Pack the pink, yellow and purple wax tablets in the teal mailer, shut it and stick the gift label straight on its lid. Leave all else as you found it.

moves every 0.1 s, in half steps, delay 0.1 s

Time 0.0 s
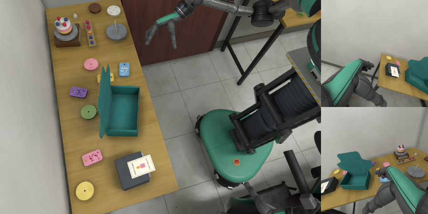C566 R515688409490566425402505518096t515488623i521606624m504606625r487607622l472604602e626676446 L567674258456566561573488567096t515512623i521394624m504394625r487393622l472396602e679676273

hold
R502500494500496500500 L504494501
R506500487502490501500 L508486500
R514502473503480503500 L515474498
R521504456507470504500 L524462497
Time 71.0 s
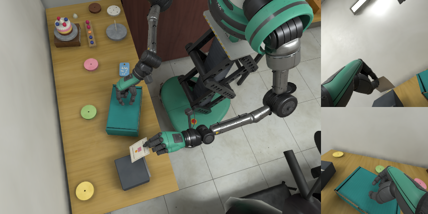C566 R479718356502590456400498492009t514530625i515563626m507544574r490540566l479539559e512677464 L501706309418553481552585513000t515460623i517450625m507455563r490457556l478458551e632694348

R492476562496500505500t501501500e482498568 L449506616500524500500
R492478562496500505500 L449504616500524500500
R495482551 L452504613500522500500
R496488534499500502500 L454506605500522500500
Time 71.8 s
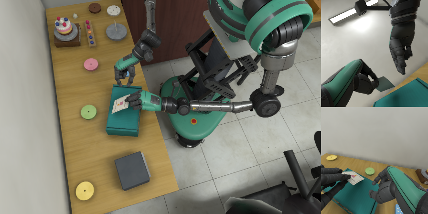C566 R477711373497589454401493492006t515532624i515563626m507544574r490540566l479539559e508677483 L482708353416553505553585498000t515460623i517450625m507455563r490457556l478458551e619698349

R502500501
hold
hold
L500504500502498501500
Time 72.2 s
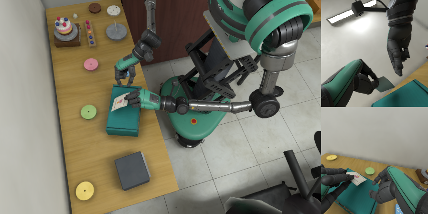C566 R477711373497589454401493492006t515532624i515563626m507544574r490540566l479539559e508677483 L482708354416553507553585497000t515460623i517450625m507455563r490457556l478458551e618698348

L502510501506496500500
R499500498 L506520502511494499500
R498502493 L510530501515490498500
R495506482501500498500 L515536500513492498500
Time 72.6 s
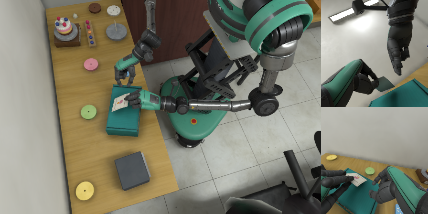C566 R477711373498589454401493492006t515532624i515563626m507544574r490540566l479539559e508677482 L483711355416553507554584503000t515460623i517450625m507455563r490457556l478458551e619701354

R491512468 L517536499509494498500t502490497
R485518452503500497500 L515536498
R482524440503500497500 L513532498
R482526440503500497500 L511528499
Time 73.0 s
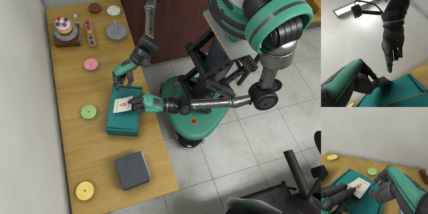C566 R474715365499589455400495492006t515532624i515563626m507544574r490540566l479539559e509677472 L486719355416554507554584510000t515460624i517450625m507455563r490457556l478458551e622702359

R486528450503500497500e509488442 L508524500
R490526464 L504518501
R494526479 L502512501
R496528493
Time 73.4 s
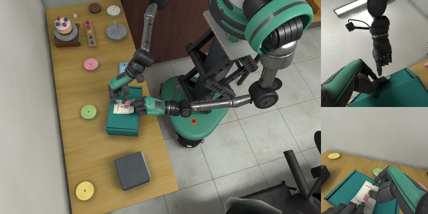C566 R471721355501590457400498492006t515532624i515563626m507544574r490540566l479539559e511675462 L487724354416553507554584510000t515460624i517450625m507455563r490457556l478458551e622702361

R499526498
R500520500501500498500
R502514501
hold
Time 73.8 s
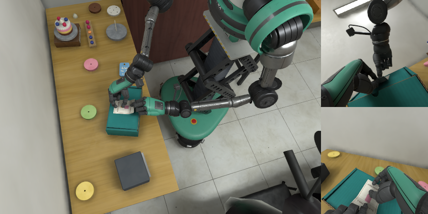C566 R471725354502590456400498492006t516532624i515563626m507544574r490540566l479539559e512676461 L487724354416554507554584510000t515461624i517450625m507455563r490457556l478458551e622702361

R500512500t499498501
hold
Rt498497501
Lt503491497i502510496
Lt501496499i501505499
Rt498496501 Lt500501500i500499500
hold
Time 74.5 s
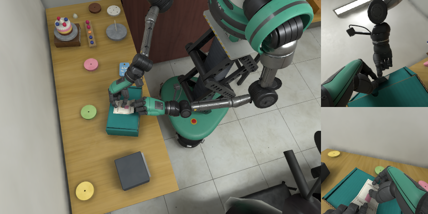C566 R471725355503590456400499492005t516533624i515563626m507544574r490540566l479539559e512676461 L487724354416554507554584510000t515461624i517450625m507455563r490457556l478458551e622702361

Lt500502500i499498500
Rt497495501 Lt500502500i499497500
Lt501504500i500496500
Lt501508500i499491500m500502503r500502504l500502504
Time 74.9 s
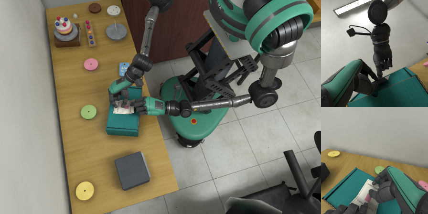C566 R471725355502590456400499492005t516533624i515563626m507544574r490540566l479539559e512676461 L487724355416553507554584510000t514464624i517448625m507455563r490457556l478458551e622702361

Rt497494501 Lt502508500i499491501m500501504l500501503
Lt502507500m500501507r500502507l501502506
Li499497500m500500504r500500504l501501503
Rt496494501 Lr500500502l500500502
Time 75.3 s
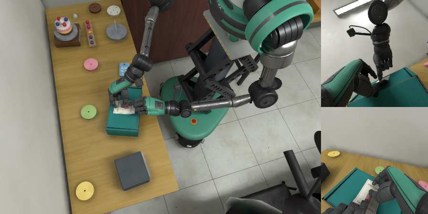C566 R471725354502590456400499492006t516532624i515563626m507544574r490540566l479539559e512676461 L487724354416553507554584510008t514470624i516438626m507456569r490459562l478460556e622702361

Lt502505501m500500502r500500502l500500502
Ll501501503
Lm499500502r500500502l501501503
Rt496493501 L502502501m499500502r500500502
L502500501m500500502
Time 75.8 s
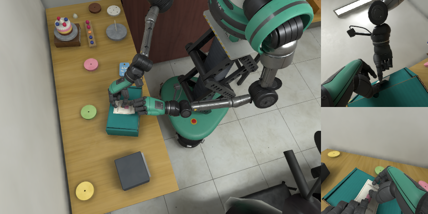C566 R471725354502590456400499492006t515532624i515563626m507544574r490540566l479539559e512676461 L487724354416553507554584510009t515471624i515438625m506456571r490459565l479461559e622702361

L506500500m500500502
L513500500t502504501m500500502
L523500499
R499514502 L530498496t501506501i500497500
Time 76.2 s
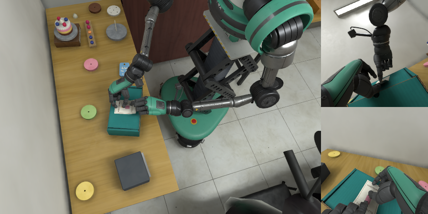C566 R471725354502590456400499492009t515529624i515563626m507544574r490540566l479539559e512676461 L489723355416553507554584510010t516472624i515438625m506457574r490459566l479461560e623702361

L533496493t500512500i500491500
Rt495497501 L533492489t500516499i500488500
R499506502 L529484479t500515499
R501498502 L524476468t499501500
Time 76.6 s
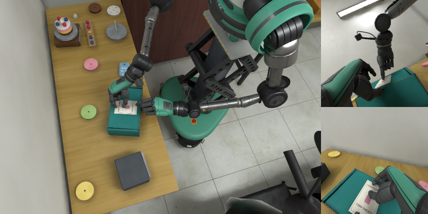C566 R471724354503590456400499492008t516530625i515563626m507544574r490540566l479539559e512676461 L498721352416554507554584510031t516488624i515427625m506456574r490459566l479461560e632699359

R506488502t495497500 L522470461t499494500
R513478500499500502500 L519468458t499492500
R527476500t502502499 L516472467
R540486499499500504500t503504500e501504504 L511480478
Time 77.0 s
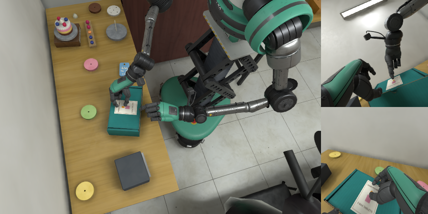C566 R474721354502590456400498492010t511528625i515563626m507544574r490540566l479539559e512676462 L502715344416554507554583510026t515481624i515425625m506456574r490459566l479461560e636694352

R542502498t503503500e504506501 L505490489
R534512498t502502500
R521520498500500500500
R511526499
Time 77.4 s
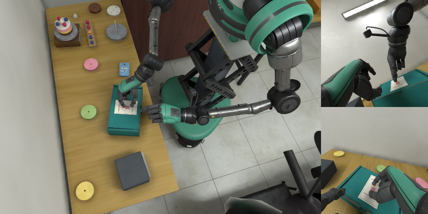C566 R481723354500590456400496492007t515531625i515563626m507544574r490540566l479539559e514678462 L502714342416554507554583510025t515481624i515425625m506456574r490459566l479461560e637694351

R504522501 L500500500
R502516501
hold
hold
